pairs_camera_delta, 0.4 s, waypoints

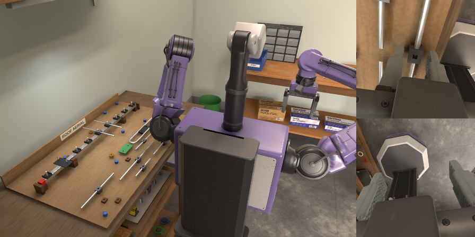R 479 -30 1117, 1 85 52, 92 20 -35, 94. L -72 104 1399, 1 86 52, 92 20 -34, 34. Base. Camera 859, -1 -85 -52

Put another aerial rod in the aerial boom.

R: position x=+0 y=+0 z=+0 | L: position x=+0 y=+3 z=+2 rotation rx=+0.1 ry=+0.0 rz=+0.1
